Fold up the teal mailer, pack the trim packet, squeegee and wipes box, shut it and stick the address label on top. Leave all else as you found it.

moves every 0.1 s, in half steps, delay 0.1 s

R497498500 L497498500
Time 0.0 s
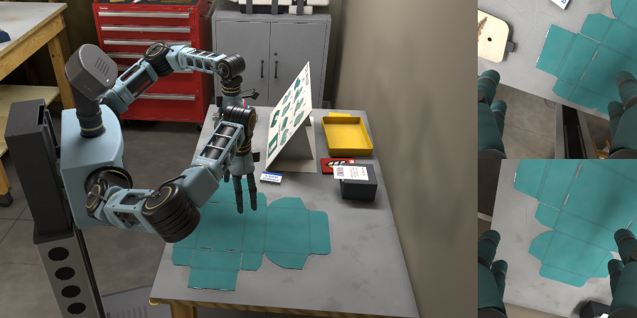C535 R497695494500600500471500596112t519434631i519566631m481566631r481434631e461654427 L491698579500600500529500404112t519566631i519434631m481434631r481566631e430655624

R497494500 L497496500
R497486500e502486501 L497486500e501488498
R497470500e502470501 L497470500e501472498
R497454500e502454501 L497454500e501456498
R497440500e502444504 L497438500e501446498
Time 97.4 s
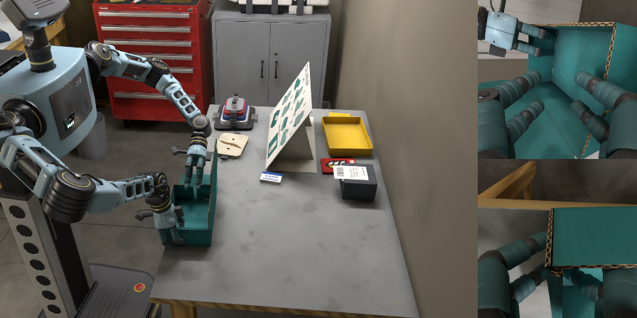C535 R449750505523597498505500600004t518489627i519508627m481509627r481489627e404659447 L458734552489545411493589546028t518523631i519479631m481480631r481521632e417681655

L498464479501500498500t500494500i500505500m500504500r500495500
Rt500515493i500479488m500477486r500527482 L510470463524500490500t500494498i500510497m500511496r500489496
Rt500516492i500478487m500477485r500528481 L528480441548500481500t500484492i500527488m500527487r500474487
Ri500477486m500476484r500529480 L537492415564500477500t501500500i500501500m500499500r500501500
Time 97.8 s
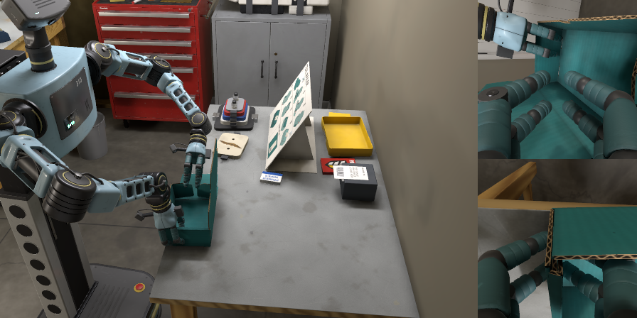C535 R449751505523597498505501600003t518489627i519508627m481509627r481489627e404659448 L458729549490550414495586550009t518513630i519488630m481489630r481511630e418679655

Rt500517491i500476485m500475483r500530479 L537500394565498475500t500504502m500493503r500507503
Ri500475484m500474482r500531477 L530506373557496479500e600464358
Rt500518490i500475483m500473481 L520512359549496484500e586474333
Ri500474483m500472481r500532476 L513514349544496487500e569476313
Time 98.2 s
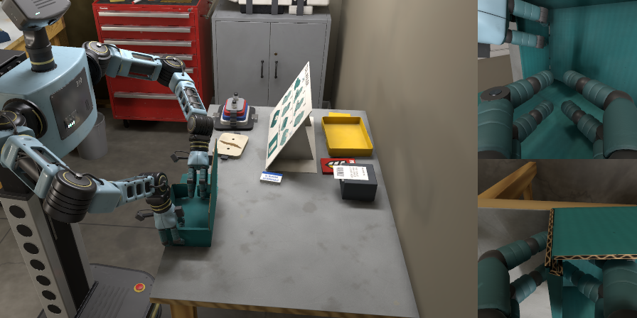C535 R449751505523597498505501600003t518489627i519508627m481509627r481490627e404659448 L464730532497575434504566575010t519514631i519488630m481487631r481513631e434673640

L509518351541498491500r500501500e544484302
L504520385530498492500m500499500
L500524426
L497524463
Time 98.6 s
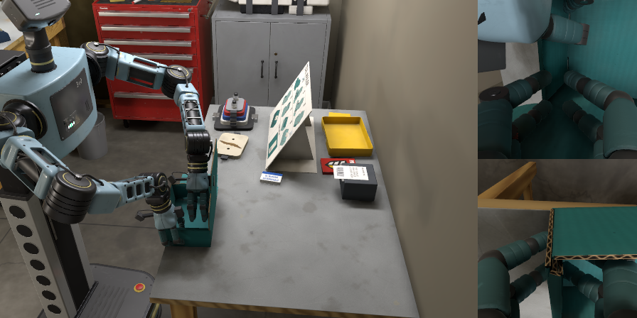C535 R449751504523597498505500600003t518489627i519508627m481509627r481490627e403659448 L466734511501587451506548587011t518514631i519487631m481486631r481514631e443670611

L495524486
L497522498
L498520503
hold
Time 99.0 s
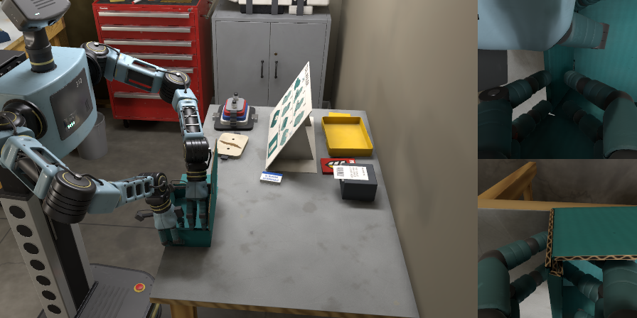C535 R449751505523597498505501600003t518489627i519508627m481509627r481490627e403659447 L466737507502588453506547588012t518514631i519486631m481486631r481514631e442671605

L498510503
R499496502498500499500
L498508503
Lm500501500
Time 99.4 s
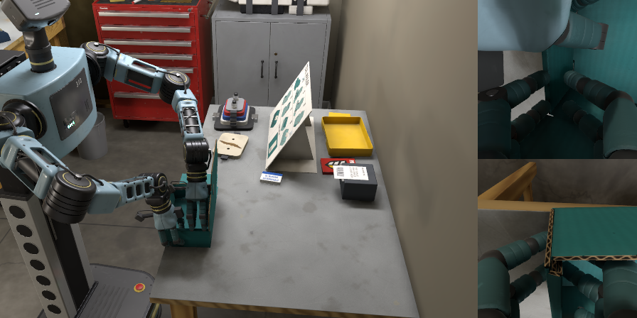C535 R449751505523597498505501600003t518489627i519508627m481509627r481490627e404660448 L466738508502588452506548588013t518514631i519485631m481485631r481514631e442672605

hold
Li500502501
Lm500502500
Rr500532475 Li500503501
R499494502
Lm500502499
Li500503500
hold
Li500504499
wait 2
R499492502t500509496i500486493m500485492r500519489 L498512503
R499490502t500499500i500499500m500499500r500499500 L498514503m500502500
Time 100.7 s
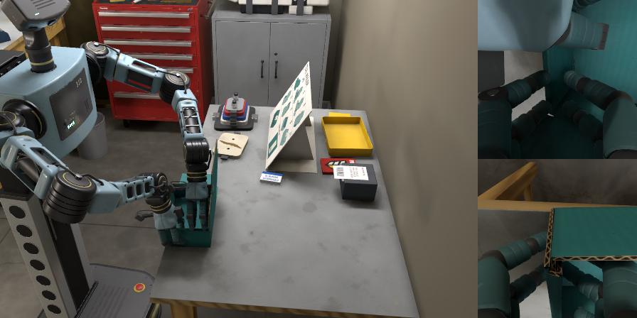C535 R449751505523597498505501600003t518489627i519508627m481509627r481490627e404660448 L466738507502588452506548588012t518514631i519485631m481486631r481514631e442672605

Rt500498500i500502500m500502500r500498500 L496516505i500504500
Rt500496500i500504500m500504500r500496500
Rt500497500
Ri500503500m500503500 Li500505500
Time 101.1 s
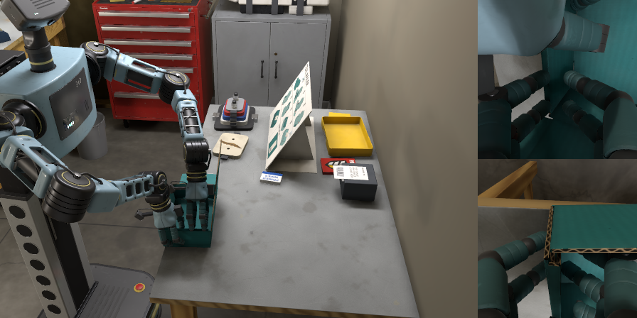C535 R449750505523597498505501600010t518486627i519512627m481512627r481486628e404659448 L466738508502588452506548587013t518514631i519485631m481486631r481514631e442672605

Rt500498501i500504501m500504501r500497501 L498516503
Rt500496502i500507502m500507502r500494502 L499520504
Rt500494503i500508503m500508503r500493503 L499524504i500506499
Rt500494503i500508503m500507503r500494503 L498528506m500503499
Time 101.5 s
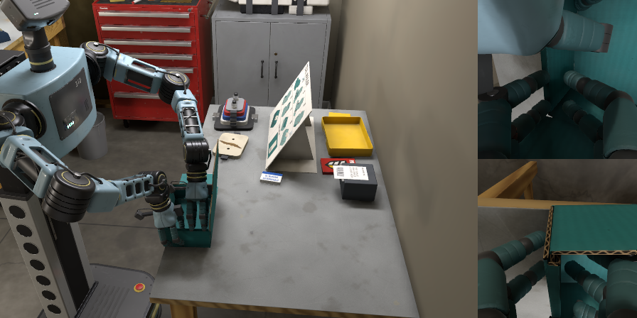C535 R448750505523597498505501600019t518482629i519517628m481517629r481482629e404659448 L466738508502587451506549587013t518514631i519484631m481485631r481514631e442673605

Rt500495502m500505502r500495502 L498532506i500507499
Ri500504501m500504501 L498536506
Li500509499m500504499
Lm500505499
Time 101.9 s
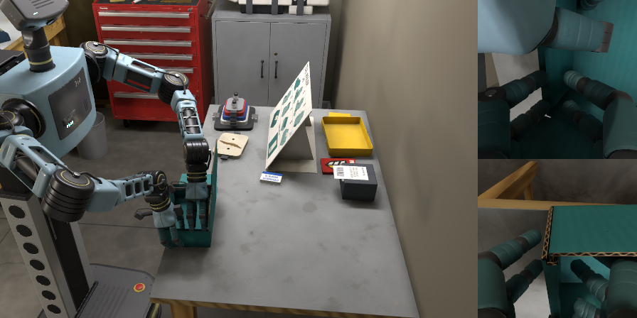C535 R448750505524597498505501600031t518476631i519523631m481523631r481477631e404659448 L466739508502587450506549587015t518514631i519483631m481484631r481514631e442673606

Li500511499m500506499
Li500512499m500507499
Li500513498
Li500514498m500508498
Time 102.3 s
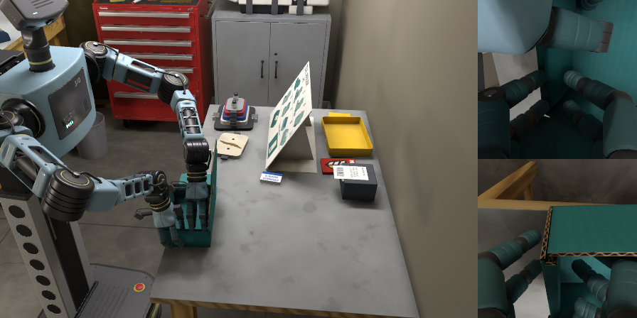C535 R448750505524597498505501600032t518476631i519524631m481524631r481476631e404659448 L466739508502586450506550586016t518514631i519482632m481483632r481514631e442673606

Li500515498m500509498
Li500515497
Li500516497m500510498
Li500516497
R502502497 Li500517496m500510498
R505506496 Li500517496
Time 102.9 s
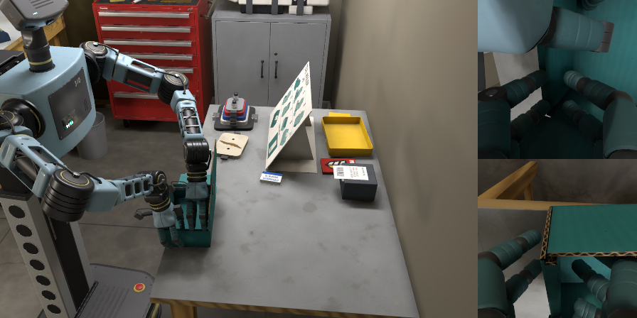C535 R448750505524597498505501600032t518476631i519524631m481524631r481476631e404659448 L466739508502586450506550586015t518514631i519483632m481485631r481514631e442674606

Li500517496
Li500517496m500509498
hold
Li500517495
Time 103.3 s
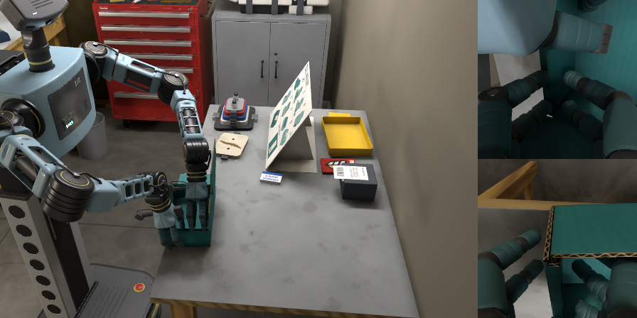C535 R449750505524597498505501600032t518476631i519524631m481524631r481476631e404659448 L466739508502586450506550586013t518514631i519485632m481486631r481514631e442673606

hold
Lm500508498
Lm500507498
L500526503t500511500i500505498m500495499r500511500
L500504500t500517500i500495499m500485500r500517500
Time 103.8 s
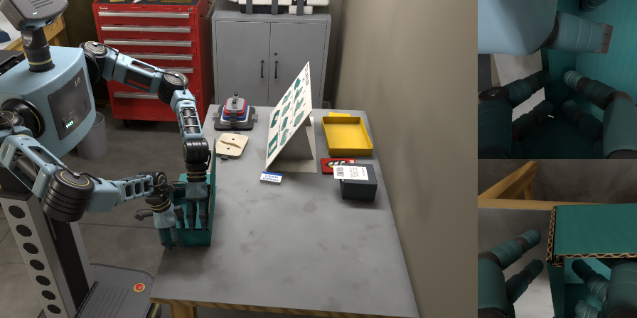C535 R449750505524597498505501600032t518476631i519524631m481524631r481476631e404659448 L466739508502586450506550586012t518514631i519486631m481487631r481514631e442673606

L500484500i500492499m500482500
L498468499i500492500m500482500
L496454522506500499500i500490501m500490500
L494446570508500503500i500491501m500496500e510464561
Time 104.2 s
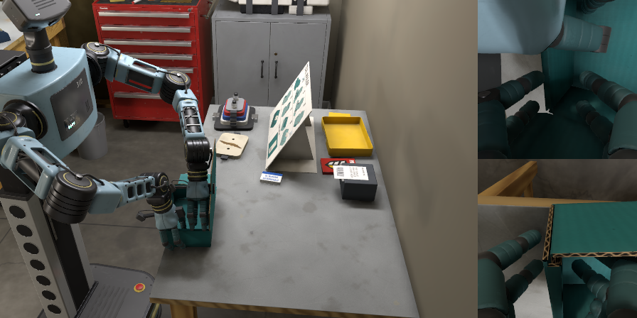C535 R450751504523597498505501600032t518476631i519524631m481524631r481476631e404659448 L466737508502588452505548588036t518530631i519478630m481470630r481530631e442672606

R494488501 L491450615505500506500i500493501m500500501e504466604
R499472502501498498500e497480493 L486460643500500507500i500495500e490472636
R500450500 L475472654493500507500i500497500e471484652
R500430500 L465482657489502505500m500501500e452486662
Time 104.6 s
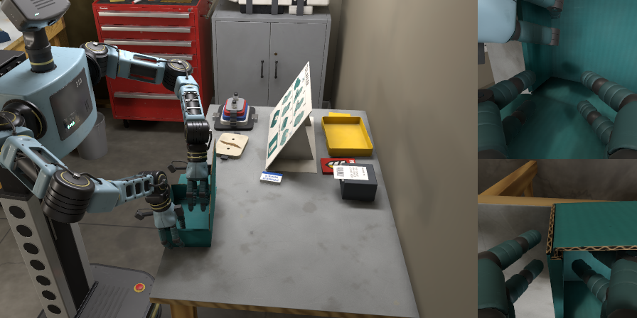C535 R449748504524597498505501600032t518476631i519524631m481524631r481476631e403658447 L465729525500589454504546589045t518531631i519470631m481468631r481531631e443667619

R498418499 L458488657485502504500
R497414500 L455490658483502503500
R504426515500500507500 L455492658482500504500
R515448551500500520500 L457492659482500502500
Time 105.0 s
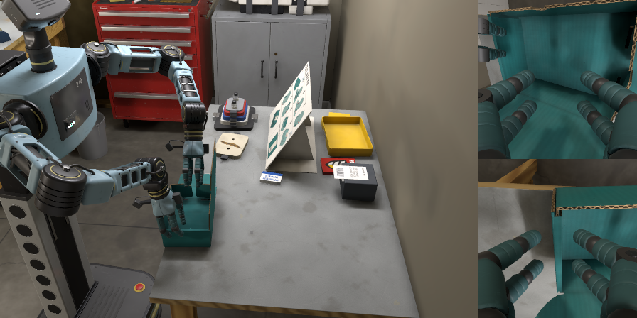C535 R449736504524597499504500600032t518476631i519524631m481524631r481476631e401652444 L459727549499585447504553584046t518531631i519469631m481469631r481531631e434665645

R529486583499500532500 L457494659482500502500
R539528603501498540500 L457494659482500502500
R543564598501498536500 L456508653483500503500
R533590573502500524500e553562605 L454538639486502502500
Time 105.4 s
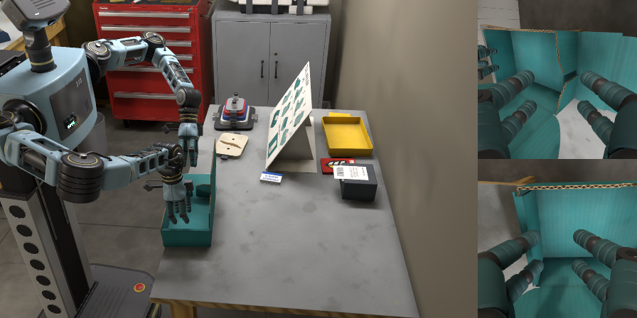C535 R454734516507600498504502600032t518476631i519524631m481524631r481476631e409651454 L453726574498579438503562579046t518531631i519469631m481469631r481531631e415660666

R522598545e529558576 L451568625489502502500
R510588520 L450590617490500500500
R503574507 L449600614493500500500
R500558500 L449604614493500500500
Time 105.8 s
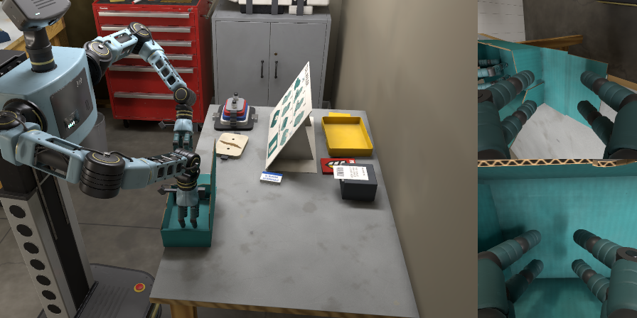C535 R457748524499600499504501600032t518476631i519524631m481524631r481476631e416660468 L445736594497574433503567574046t518531631i519469631m481469631r481531631e400654674

R498542499 L457590600496500499500
R498526499 L471560568
L484530533498500499500
L495510511500500500500
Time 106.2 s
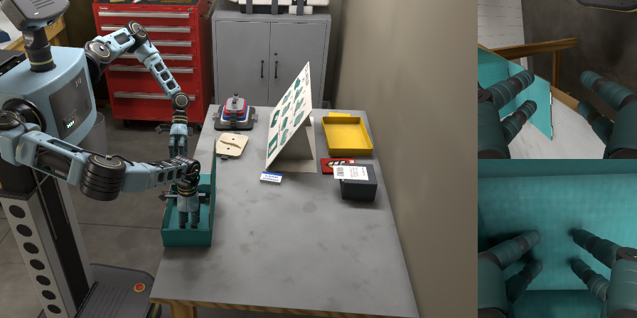C535 R457753524500600499504501600031t518476631i519523630m481523630r481475631e416664470 L439749608498572431503570572046t518531631i519469631m481469631r481531631e396654675

Rm500502501
Ri500502501 L501500498
hold
hold
Rm500503501
